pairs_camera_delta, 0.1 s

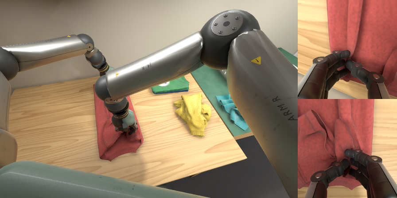R -100 142 606, 4 60 80, 95 -28 17, 0, tips 0 -5 143, 23 3 145, 0 12 148, -23 5 144. L -197 -91 803, 26 47 84, -91 42 4, 0, tips 0 6 143, 23 -3 145, 0 -12 147, -23 -4 145. Base. Head 10 52. Camera 599, 0 -61 -79

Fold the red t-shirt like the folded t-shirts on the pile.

R: position x=-2 y=+0 z=+0 rotation rx=-0.6 ry=-0.4 rz=+0.3 grip=+1 thumb thumb_x=+0 thumb_y=+7 thumb_z=-3 index index_x=+0 index_y=+0 index_z=+0 middle middle_x=+0 middle_y=-9 middle_z=-3 ring ring_x=+0 ring_y=-1 ring_z=+0 | L: position x=-1 y=+0 z=-1 rotation rx=-0.1 ry=+0.4 rz=-0.3 thumb thumb_x=+0 thumb_y=-6 thumb_z=-3 index index_x=+0 index_y=+0 index_z=+0 middle middle_x=+0 middle_y=+9 middle_z=-3 ring ring_x=+0 ring_y=+1 ring_z=+0 | base forward=+0 left=+0 turn_left=+0.0
